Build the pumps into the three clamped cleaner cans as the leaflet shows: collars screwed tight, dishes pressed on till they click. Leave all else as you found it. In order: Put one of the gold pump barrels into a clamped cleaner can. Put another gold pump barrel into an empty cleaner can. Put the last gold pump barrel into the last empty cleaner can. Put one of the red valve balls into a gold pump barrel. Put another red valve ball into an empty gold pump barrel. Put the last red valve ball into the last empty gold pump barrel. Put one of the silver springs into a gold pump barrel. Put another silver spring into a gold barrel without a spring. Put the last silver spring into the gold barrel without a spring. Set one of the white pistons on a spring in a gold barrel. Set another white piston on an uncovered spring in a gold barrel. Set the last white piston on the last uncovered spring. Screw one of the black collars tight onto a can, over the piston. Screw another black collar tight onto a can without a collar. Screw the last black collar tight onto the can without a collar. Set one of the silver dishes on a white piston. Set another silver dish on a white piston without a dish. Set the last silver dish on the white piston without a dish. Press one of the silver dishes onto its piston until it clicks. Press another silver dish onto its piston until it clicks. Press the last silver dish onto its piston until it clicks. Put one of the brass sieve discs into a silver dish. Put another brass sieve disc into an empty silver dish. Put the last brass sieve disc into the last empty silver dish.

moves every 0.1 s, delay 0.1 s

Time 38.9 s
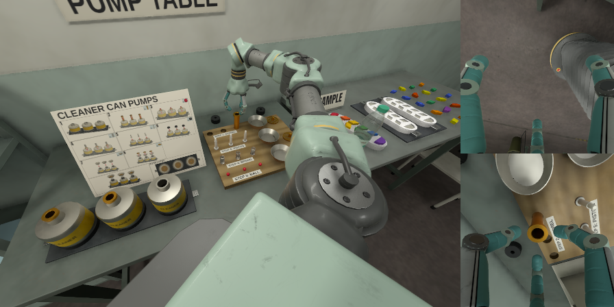C547 R509611425500600500447500415053t500466646i530517646m470517646e548549366 L386593203500600500536500593142t500582647i571459647m429459647e393547134 E450548

R501516499t500504500i496498500m504498500
R501507499500500501500t500504500i496498500m504498500
Ri496498500
Rt500504500i496497500m504498500
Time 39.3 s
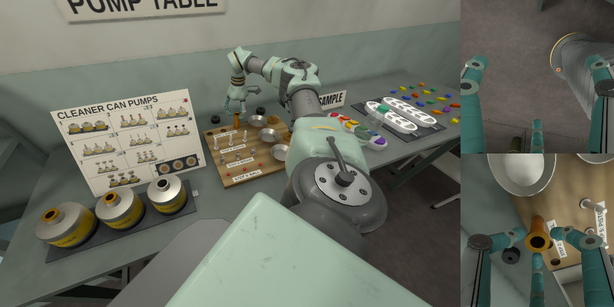C548 R509618425500600500447500415042t500471646i525515646m475515646e548552366 L386593203500600500536500593142t500582647i571459647m429459647e393547134 E450548

Rt500504500i496497500m504498500
Ri496497500
Rt500501500i496498500m504498500
Rt500502499i496498498m504498498
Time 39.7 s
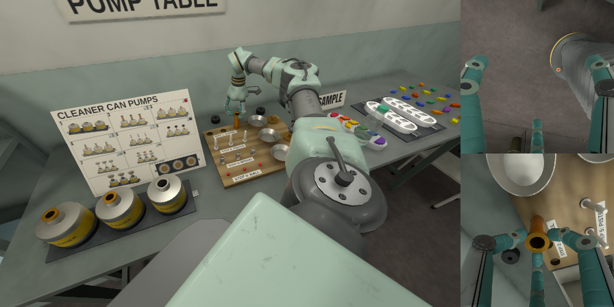C547 R509618425500600500447500415034t500475646i521512647m478513646e548552366 L386593203500600500536500593142t500582647i571459647m429459647e393547134 E450548

R500499499t500508497i489494495m511494495
Rt500514494i483490490m517490491
R500497499t500515494i482489490m518490491
R500491499
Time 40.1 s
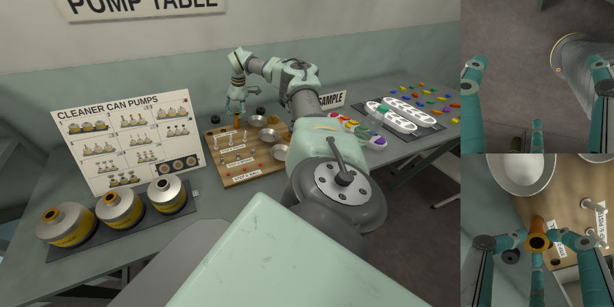C548 R509618425500600500447500415031t500476646i520512646m480512646e548552366 L386593203500600500536500593142t500582647i571459647m429459647e393547134 E450548

R500482498i483490491e496489501 Le499499502
R498470494
R494461487
R486456474
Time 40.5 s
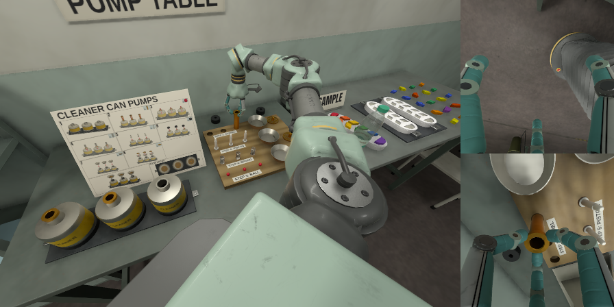C548 R509614425500600500447500415030t500476646i520511646m480511646e549550366 L386593203500600500536500593142t500582647i571459647m429459647e393547134 E450548

R478456461
R471461450
R467467444
R465472442
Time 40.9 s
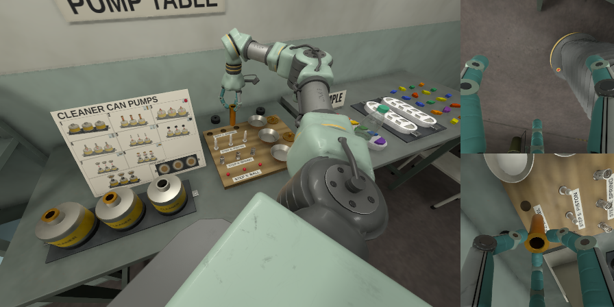C548 R502601415500600500447500415030t500476646i520511646m480511646e553544365 L386593203500600500536500593142t500582647i571459647m429459647e393547134 E450548

R465476441
R465479440
R464481440
R465482440
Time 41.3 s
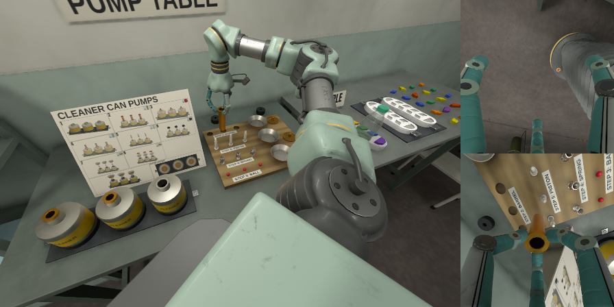C548 R491593396500600501447500415030t500476646i520511646m480511646e554541365 L386593203500600500536500593142t500582647i571459647m429459647e393547134 E450548

R465483441
R466485442
R466487443
R466487442
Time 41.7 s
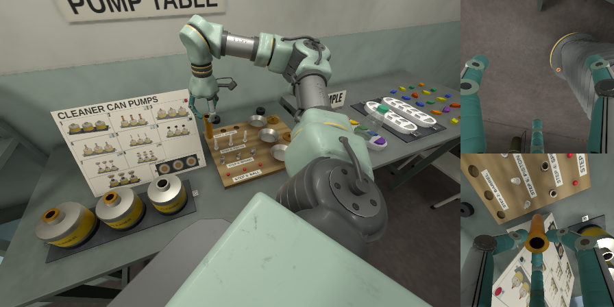C547 R479588376500600501447501415030t500476646i520511646m480511646e548539366 L386593203500600500536500593142t500582647i571459647m429459647e393547134 E450548

R465487441e458490502
R464488440i484489491
R464489439
R464490439
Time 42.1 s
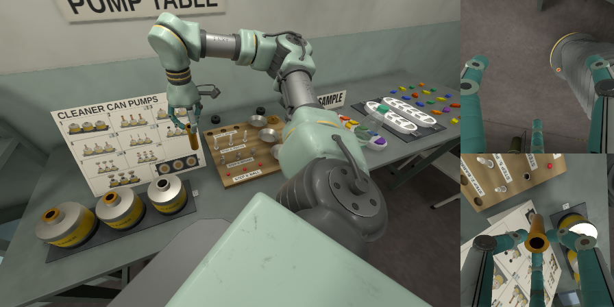C547 R467584357500600501447500415030t500476646i520511646m480512646e536537367 L386593203500600500536500593142t500582647i571459647m429459647e393547134 E450548

R464492439499500500500
R465496440
R467500443
R474507455
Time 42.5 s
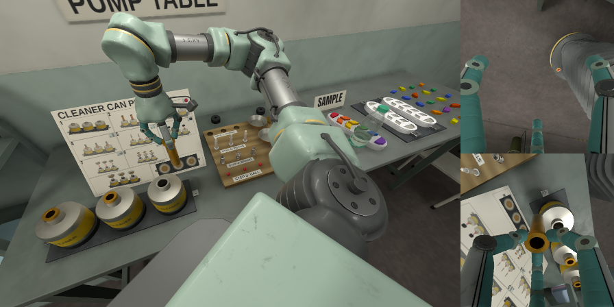C547 R455582337500600500447500415030t500476646i520511646m480512646e518535366 L386593203500600500536500593142t500582647i571459647m429459647e393547134 E450548

R482510469
R492510483
hold
hold
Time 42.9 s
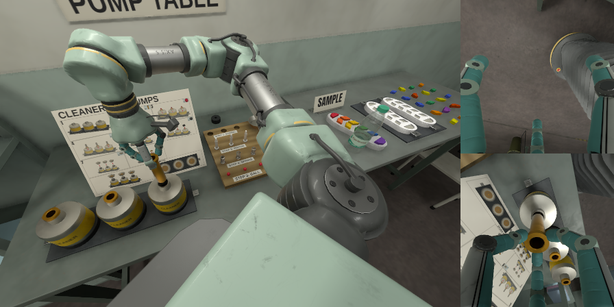C547 R447585325500600500447500415030t500476646i520511646m480512646e505537363 L387593203500600500536500593142t500582647i571459647m429459647e394547134 E450548

hold
hold
hold
hold
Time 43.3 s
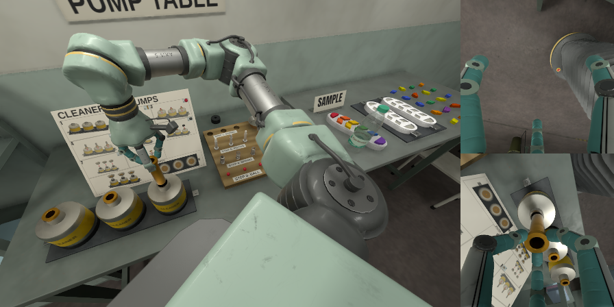C547 R447585324500600500447500415030t500476646i520511646m480512646e505538363 L386593203500600500536500593142t500582647i571459647m429459647e393547134 E450548

hold
R503499501
R503499502
hold
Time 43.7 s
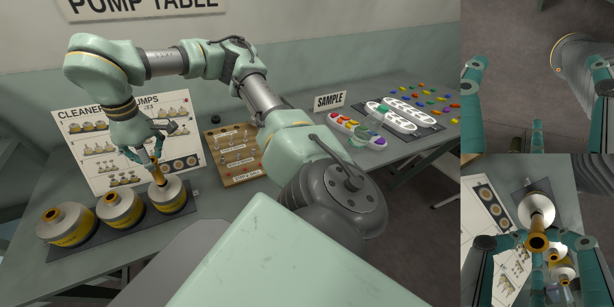C547 R447585324500600500447500415030t500476646i520511646m480512646e505538363 L386593203500600500536500593142t500582647i571459647m429459647e394547134 E450548

R502498501
hold
Rt500514494i484490492m516489492
hold
R501500499
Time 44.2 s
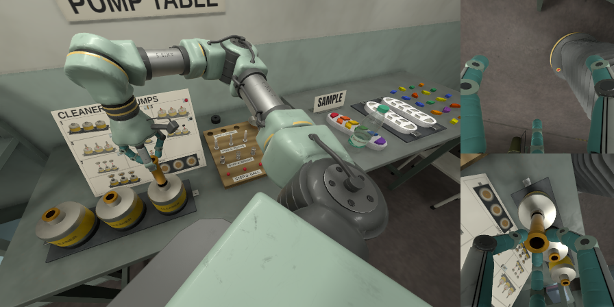C547 R447586325500600500447500415030t500476646i520511646m480511646e505538363 L386593203500600500536500593142t500582647i571459647m429459647e394547134 E450548

R501503499502500500500
R501505498
R501504499
R501504499
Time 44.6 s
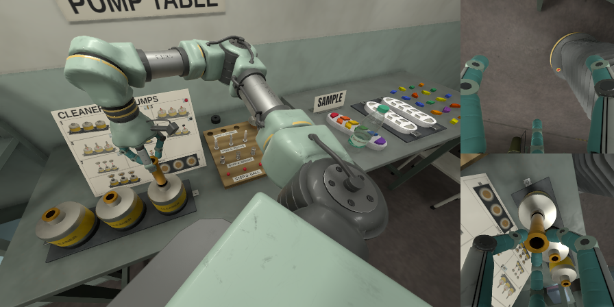C547 R447587324500600501447501415030t500476646i520511646m479511646e504538363 L386593203500600500536500593142t500582647i571459647m429459647e394547134 E450548

R501504500
R502510500m517490491
R502518500
R502527500
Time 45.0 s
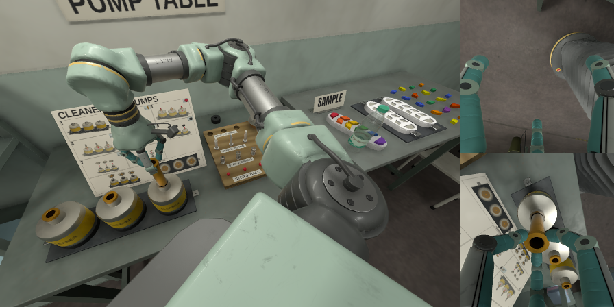C547 R447589324500600502447501415030t500476646i520511646m480511646e504539363 L386593203500600500536500593142t500582647i571459647m429459647e394547134 E450548

R502533500
R502536500
R502537500
R502535500
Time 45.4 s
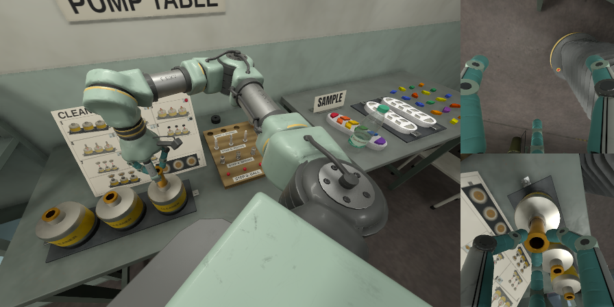C547 R447599324500600501447501415030t500476646i520511646m480511646e504546363 L386593203500600500536500593142t500582647i571459647m429459647e394547134 E450548

R502531500
R501522500
hold
hold
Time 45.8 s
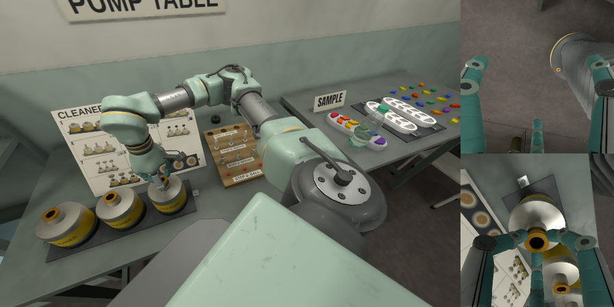C547 R447610324500600501447501415030t500476646i520511646m480511646e505554364 L386593203500600500536500593142t500582647i571459647m429459647e394547134 E450548

R502500500
R502499500i485489492m517491491
hold
Rt500511496i488491495m513493494
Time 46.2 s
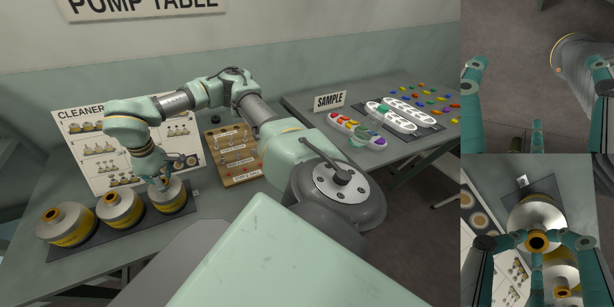C547 R447612324500600502447501415030t500476646i520511646m480511646e505555364 L386593203500600500536500593142t500582647i571459647m429459647e394547134 E450548

Rt500504499i496497499m504497499
Rt500499500i500501500m499500500
Rt500498500i501501499m497501500
Rt500497499i502502499m497501499
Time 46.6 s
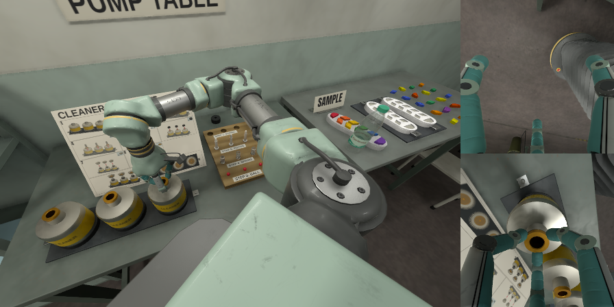C547 R447612324500600502447501415033t500475646i521511647m479512646e505555364 L386593203500600500536500593142t500582647i571459647m429459647e394547134 E450548

Rt500496500i503502500m496502500
Rt500495500i505503500m495503500
hold
Rm497502501
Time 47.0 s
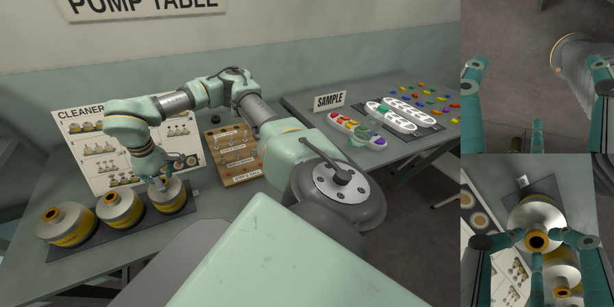C547 R447612325500600502447501415041t500471646i524514646m475514646e505554364 L386593203500600500536500593142t500582647i571459647m429459647e394547134 E450548

Ri502501501
R502498500
R502490500
R502481500
R501475500
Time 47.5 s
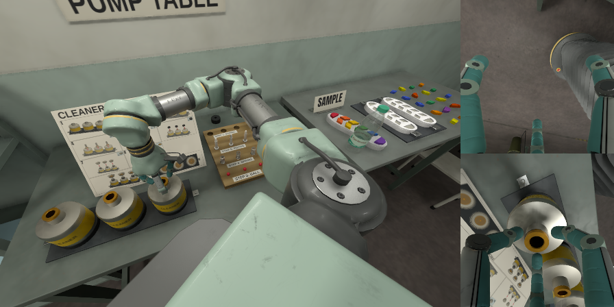C547 R447611324500600502447501415047t500469646i528516647m472516647e505554364 L386593203500600500536500593142t500582647i571459647m429459647e394547134 E450548

R501475500
R501483500
hold
hold
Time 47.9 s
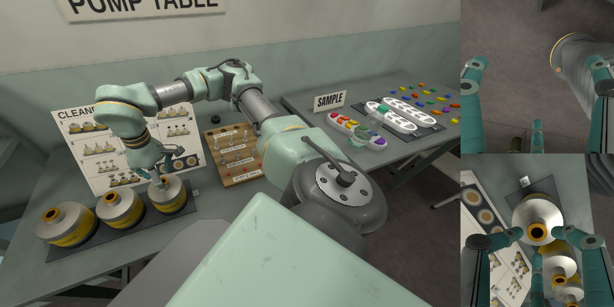C547 R447604325500600502447501415048t500469646i528516647m472516647e504549364 L386593203500600500536500593142t500582647i571459647m429459647e394547134 E450548

R502498500
hold
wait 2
R510497504t500503501i496498500m504498500
R521495510t500504501i495497500m505498500
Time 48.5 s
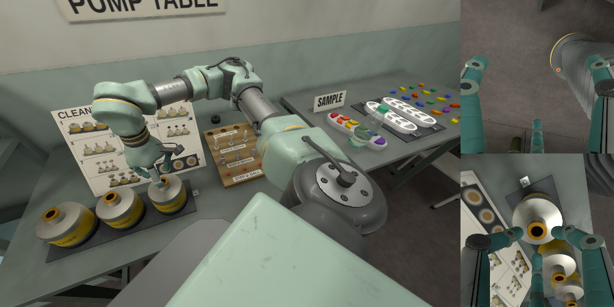C547 R447603324500600502447501415048t500469646i528516647m472516647e504549364 L386593203500600500536500593142t500582647i571459647m429459647e394547134 E450548

R538498518t500504500i495497500m505498500
R551503524t500506500i495497500m505497500
R561509528t500502499i497499499m502499499
R564513530t500507498i492496497m508495497
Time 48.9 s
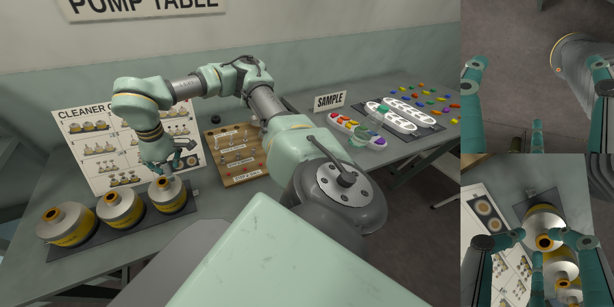C547 R456603329500600502447501415037t500473647i523513647m477514647e516549367 L387593203500600500536500593142t500582647i571459647m429459647e394547134 E450548

R564516530499500500500t500502499i496498499m503498499
R563518530t500508497i491495496m509494496
R561522529t500499501i502501501m498501501
R559527527t500503500i497498499m503498499
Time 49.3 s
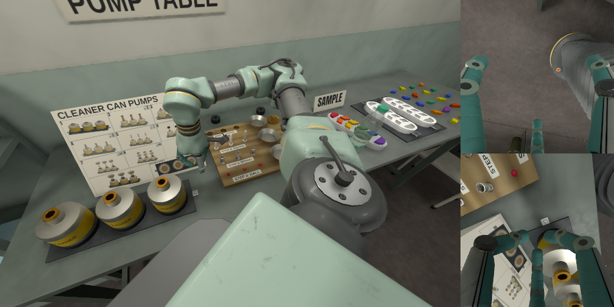C547 R477608339500600501447500415024t500478645i516510645m483510645e541551368 L386593203500600500536500593142t500582647i571459647m429459647e393547134 E450548

R553535524t500497502i505503503m496503503
R546541521500500500500t500498501m497502502
R532541514
R519535508
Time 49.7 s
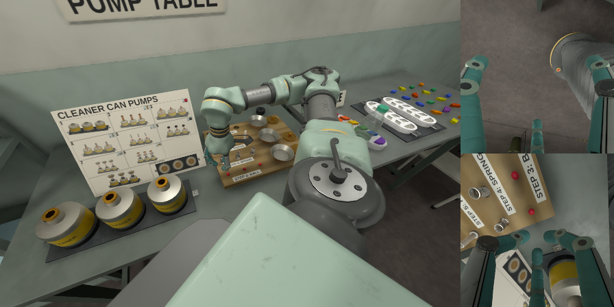C547 R494619348500600500447500415026t500478646i518510646m482511646e563555363 L386593203500600500536500593142t500582647i571459647m429459647e393547134 E450548

R508522503
hold
R501502499500500500500
R501500499
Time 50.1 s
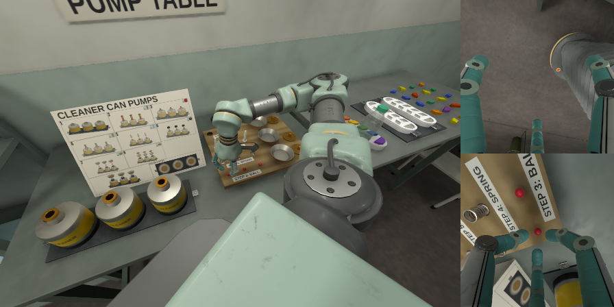C547 R499628350500600500447500415029t500477646i519511647m480511647e568557361 L386593203500600500536500593142t500582647i571459647m429459647e393547134 E450548

R501499499
hold
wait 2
R499499499
hold
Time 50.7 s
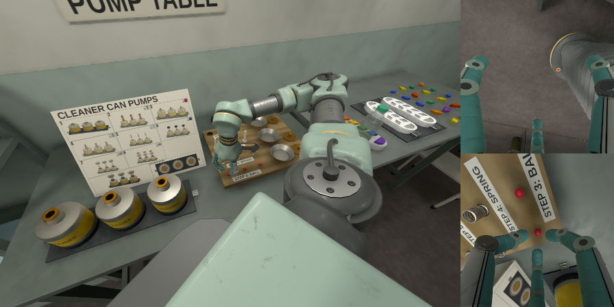C547 R499628350500600500447500415029t500477646i519511647m480511647e568557361 L386593203500600500536500593142t500582647i571459647m429459647e393547134 E450548

hold
hold
hold
R501511499t500505500i495497500m504497500
R501522499e494504502
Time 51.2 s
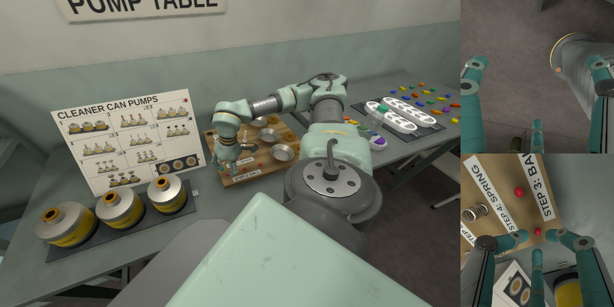C547 R499628350500600500447500415029t500477646i519511647m480511647e568557361 L386593203500600500536500593142t500582647i571459647m429459647e393547134 E450548

R502525499m504497500e494507501
R501517500500500500500t500505500i495497500m505498500e495505501
Rt500504500i495497500m505498500e497502501
Rt500504500i495497500m505498500
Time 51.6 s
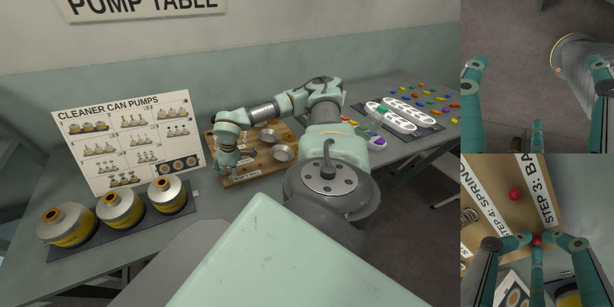C547 R499636350500600500447500415017t500484646i514508647m485508647e566560361 L386593203500600500536500593142t500582647i571459647m429459647e393547134 E450548

R501500499t500505500i495497499m505497500
Ri499500499m501500499
Rt500502498i495497497m505497497
Rt500504497i493496496m507496496
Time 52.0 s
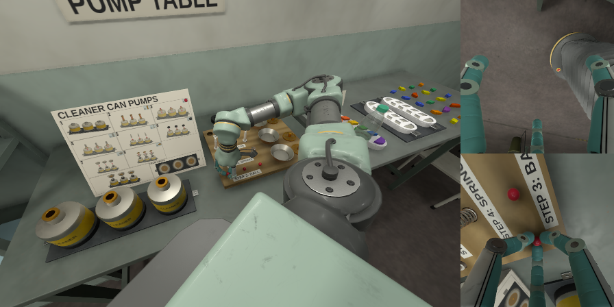C547 R499636350500600500447500415012t500487647i512507647m488507647e566559361 L386593203500600500536500593142t500582647i571459647m429459647e393547134 E450548

hold
Ri493497497m506496497
hold
hold
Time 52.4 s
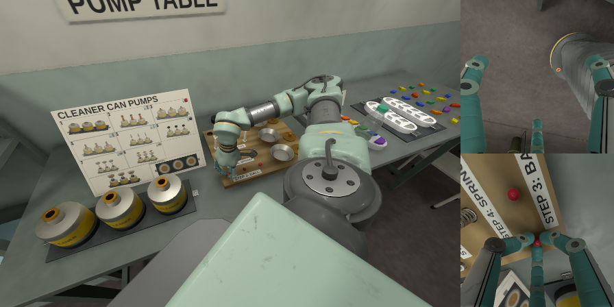C547 R499636350500600500447500415011t500487646i511506647m488507647e566559361 L386593203500600500536500593142t500582647i571459647m429459647e393547134 E450548

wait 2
R501498500
R501497500
R501496500
R501495499
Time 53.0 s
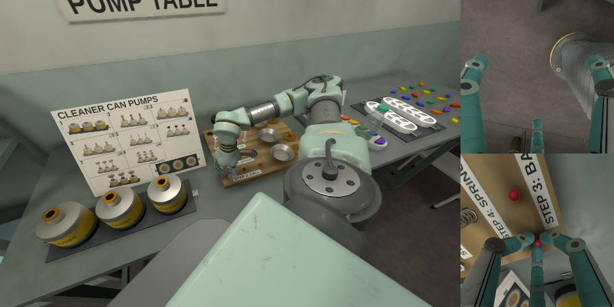C547 R499636350500600500447500415011t500487646i511506647m488507647e566559361 L386593203500600500536500593142t500582647i571459647m429459647e393547134 E450548

hold
hold
hold
hold
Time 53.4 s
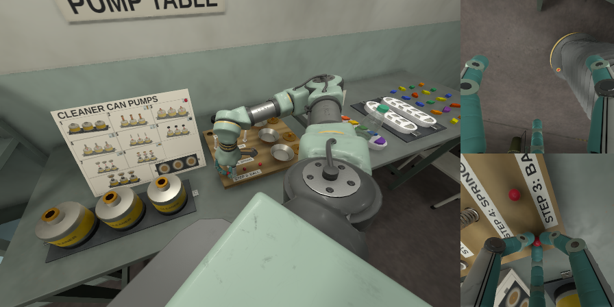C547 R499635350500600500447500415011t500487646i511506647m488507647e566558361 L386593203500600500536500593142t500582647i571459647m429459647e393547134 E450548

R500488500
R498476499
R491461496
R482452491
R469449486
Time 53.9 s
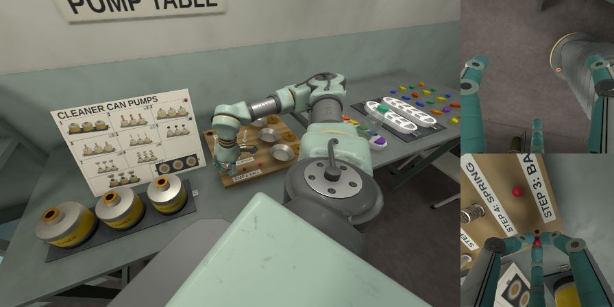C547 R498629350500600500447500415011t500487646i511506647m488507647e566557361 L386593203500600500536500593142t500582647i571459647m429459647e393547134 E450548

R459452481
R450459478
R445466476
R442472475
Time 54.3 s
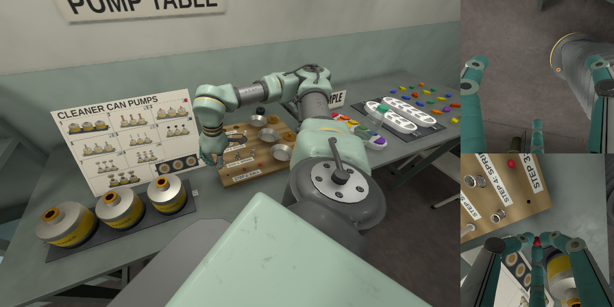C547 R486613345500600500447500415011t500487646i511506647m488507647e553553366 L386593203500600500536500593142t500582647i571459647m429459647e393547134 E450548

R441476474i494497497m507498497
R440479473
R440482473e427490495
R439484473e428490490
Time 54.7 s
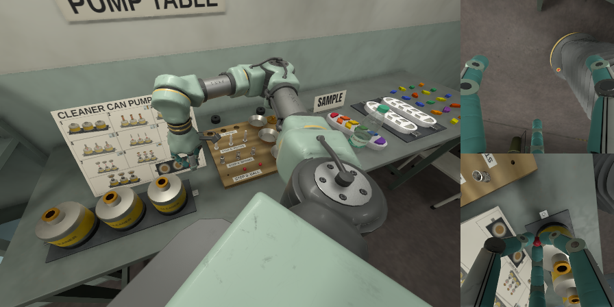C547 R466605336500600500447500415011t500487646i511506647m488507647e529550368 L386593203500600500536500593142t500582647i571459647m429459647e393547134 E450548

R439486473e429490485
R439488473e432491481
R438489473
R438490473
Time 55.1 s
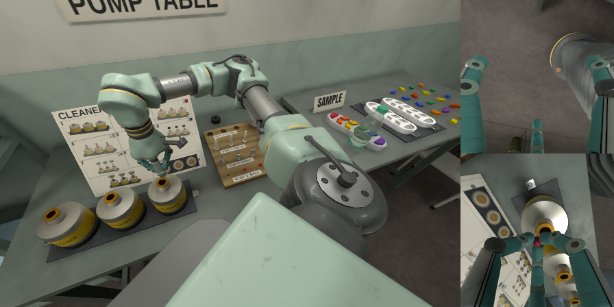C547 R446601327501600500447500415011t500487646i511506647m488507647e505548364 L386593203500600500536500593142t500582647i571459647m429459647e394547134 E450548

R438491473
R439492473
R439493474
R439495474
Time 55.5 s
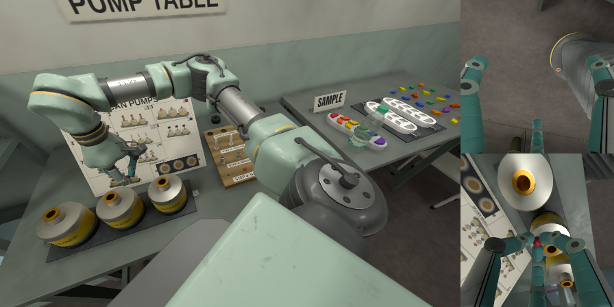C547 R425598319501600500447500415011t500487646i511506647m488507647e485544354 L387593203500600500536500593142t500582647i571459647m429459647e394547134 E450548

R438496474
R438498473
R438500473
R440504474m506496497
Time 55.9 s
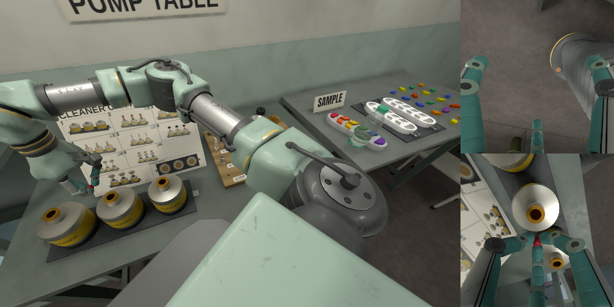C547 R404597310501600500447500415011t500487646i511506647m488507647e467542340 L387593203500600500536500593142t500582647i571459647m429459647e394547134 E450548

R443509475
R452518479
R463524484
R478526491
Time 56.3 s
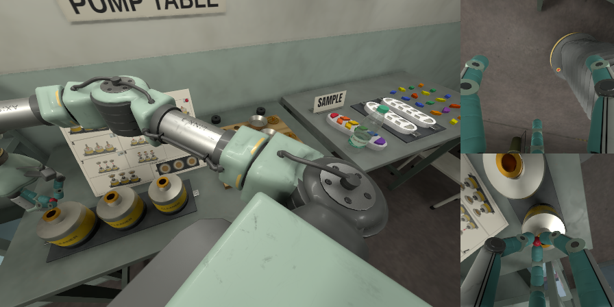C547 R384600301501600500447500415011t500487646i511506647m488507647e452543319 L387593203500600500536500593142t500582647i571459647m429459647e394547135 E450548

R491522496
R499514499
hold
hold
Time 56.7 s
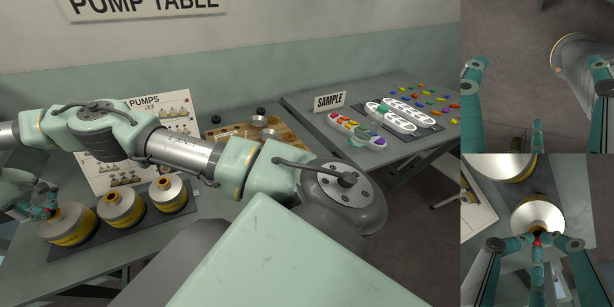C547 R378608299500600500447500415011t500487646i511506647m488507647e448548311 L387593203500600500536500593142t500582647i571459647m429459647e394547135 E450548

hold
hold
hold
hold
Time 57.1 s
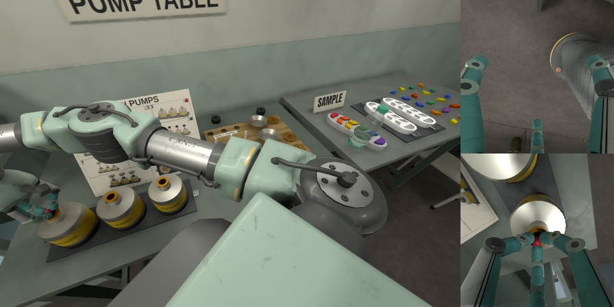C547 R378608299500600500447500415011t500487646i511506647m488507647e448549311 L387593203500600500536500593142t500582647i571459647m429459647e394547135 E450548

R504498501
R505498501
hold
hold
